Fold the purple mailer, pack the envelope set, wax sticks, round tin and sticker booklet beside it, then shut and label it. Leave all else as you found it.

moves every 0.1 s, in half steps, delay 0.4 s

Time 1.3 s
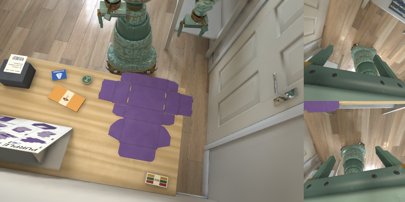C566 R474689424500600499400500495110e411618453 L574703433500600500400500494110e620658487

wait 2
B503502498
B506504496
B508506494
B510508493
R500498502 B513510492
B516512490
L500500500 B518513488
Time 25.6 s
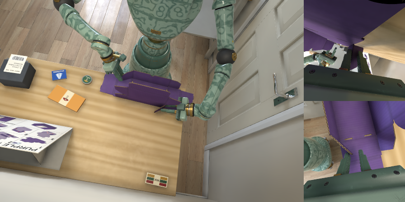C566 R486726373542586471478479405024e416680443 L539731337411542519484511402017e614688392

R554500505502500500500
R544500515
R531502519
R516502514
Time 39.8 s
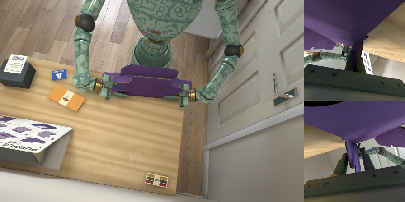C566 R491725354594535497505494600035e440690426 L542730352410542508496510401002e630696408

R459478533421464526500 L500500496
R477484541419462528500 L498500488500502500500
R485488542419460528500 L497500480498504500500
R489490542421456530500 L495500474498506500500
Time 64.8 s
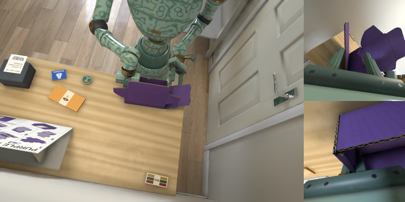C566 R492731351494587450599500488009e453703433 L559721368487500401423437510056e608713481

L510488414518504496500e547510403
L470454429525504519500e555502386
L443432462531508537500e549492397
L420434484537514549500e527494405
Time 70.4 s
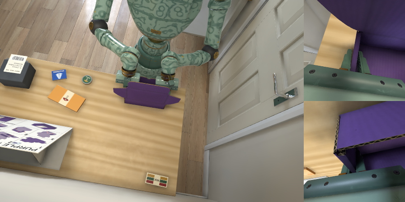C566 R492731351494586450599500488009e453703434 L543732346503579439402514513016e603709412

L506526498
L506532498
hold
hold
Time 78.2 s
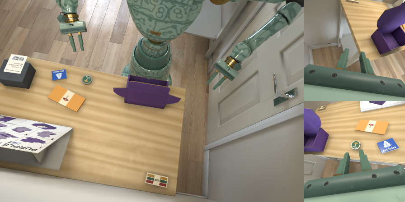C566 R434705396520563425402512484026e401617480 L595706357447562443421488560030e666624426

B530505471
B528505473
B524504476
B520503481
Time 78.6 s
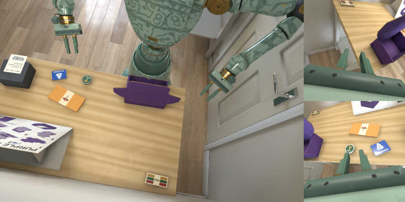C566 R427705392514563423401512491026e401617479 L585706341442563447426488566030e661624405

B515503486
B509502491
hold
hold
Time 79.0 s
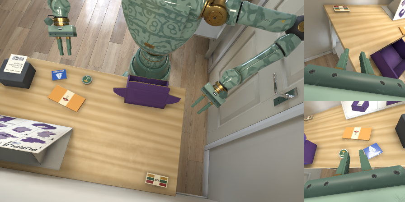C566 R419705389508563423401512499026e401617478 L573707326439563452432488572030e654624383

R500500494498474510540
R500504482499448522540
R497506478497440526530
R499504478493440526500
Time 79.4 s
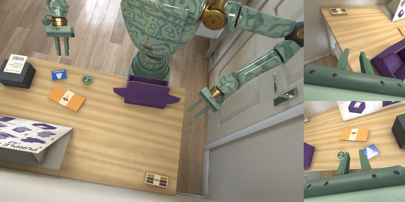C566 R417705388507563422401512501026e400617477 L569706322438563453433488573030e650624375

R501504480489440528500
R501504480487442528500
R501504478485444528500
R501506478483444530500
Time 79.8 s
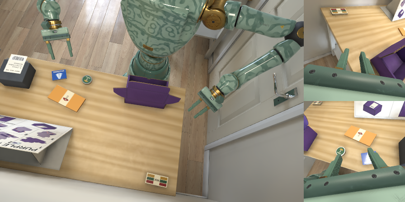C566 R417706385524563426406496466070e399627483 L569706322438563453433488573030e651624376

R503504480479444531500
R503504480477446531500
R503504478477446533500
R503504478477448533500
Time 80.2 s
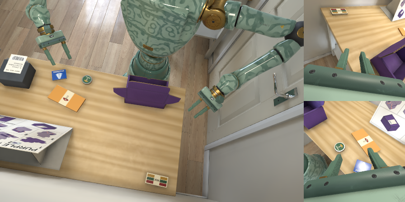C566 R417707380541563434433472431070e398648485 L569706322438563453433488573030e651624376

R503504478475448533500
R503504478475448535500
R503504478475450535500
R501502478473450535500
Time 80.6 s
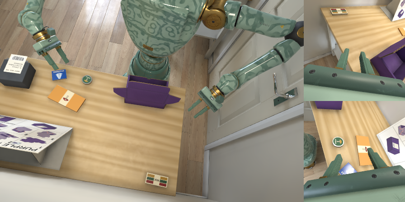C566 R417708375552564443475448419070e399663479 L569706322438563453433488573030e651624375

R501502478475448535500
R503504478475448535500
R503504478475448535500
R503502478477448537500
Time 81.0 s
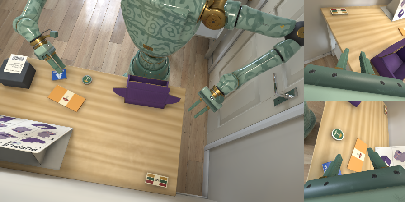C566 R418709370555567451520432429070e400670469 L569706322438563453433488573030e651624375

R503502478479448537500
R503502480481448537500
R501502480481448535500
R501502480483446534500
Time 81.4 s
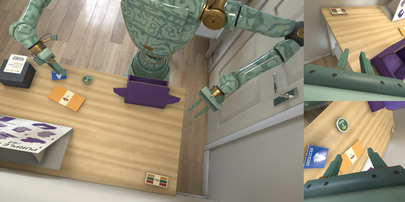C566 R418710365555574460561433459070e400671459 L569706322438563453433488573030e651624375

R503502480487444536500
R503502480489446536500
R503502480491444534500
R503502480493444534500
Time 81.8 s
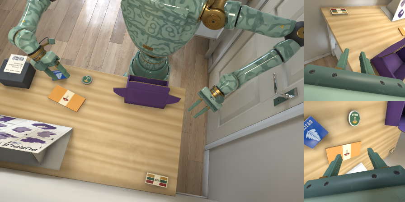C566 R418710360548583470586450498070e400669450 L569706322438563453433488573030e651624375

R501502480495444534500
R502502482499442534500
R502500482503442532500
R502502482505442532500
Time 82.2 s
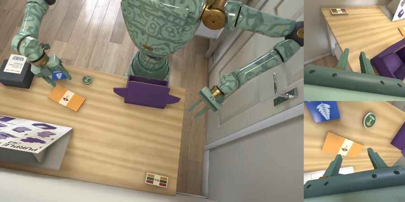C566 R419711356535592481589475539070e400665440 L569706322438563453433488573030e651624375

R504502484507442532500
R502500484509448530500
R502500490507468520500
hold
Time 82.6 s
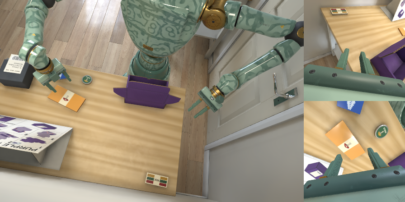C566 R419711351517598492567495574070e403660429 L569706322438563453433488573030e651624375

R500500502500498500500
hold
R500498500
hold
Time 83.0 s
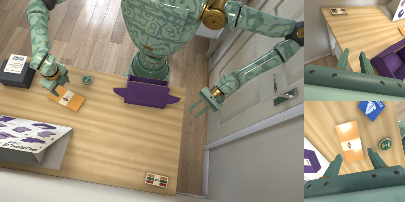C566 R419712349500600500542500591070e406654419 L569706322438563453433488573030e651624375

hold
hold
R500498500
hold
hold
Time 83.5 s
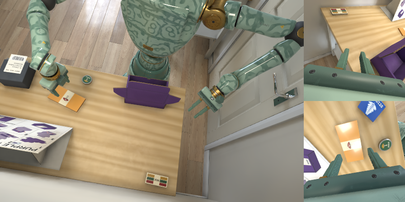C566 R419712349500600500542500591070e406654419 L569706322438563453433488573030e651624376

R500500500
hold
R500520496500500500532
R500556490
R500580486
R500584488
R500570492
R502552498e514536498
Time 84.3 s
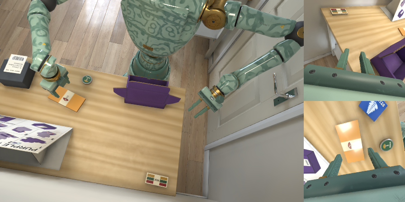C566 R419715348500600500542500591087e407655419 L569706322438563453433488573030e651624376

R500532500
hold
hold
hold
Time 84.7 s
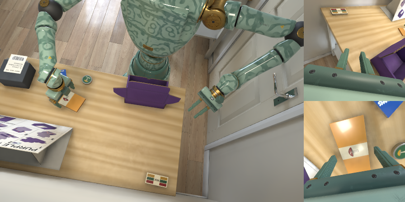C566 R419730345500600501542499591102e411663416 L569706322438563453433488573030e651624375

R500470500
R500440500
R500426500
R502428502
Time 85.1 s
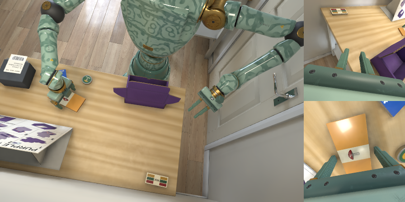C566 R419734345500600500542500591102e412667416 L569706322438563453433488573030e651624376

R500430500
R500434500
R500458500
hold
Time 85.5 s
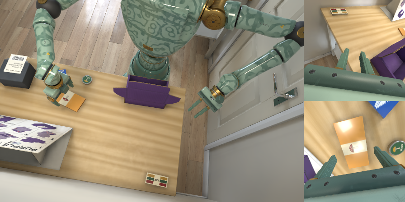C566 R419722345500600500542500591102e410661416 L569706322437563453433488573030e651624376

hold
hold
hold
R500538502
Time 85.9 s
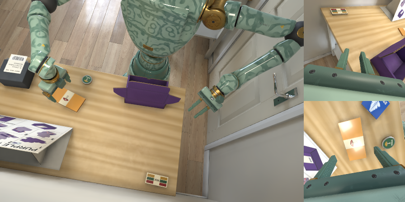C566 R419711345500600500542500591102e408654416 L569706322437563453433488573030e651624376

R500576502500502500500
R498588502
R500580502
R500562502
R500542502
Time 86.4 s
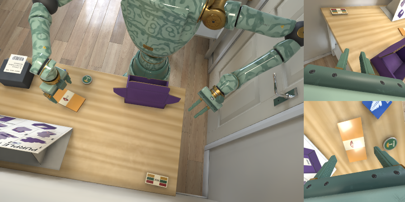C566 R419715345500600500542500591102e409656416 L569706322437563453433488573030e651624376

R500520500
R500506500
hold
hold
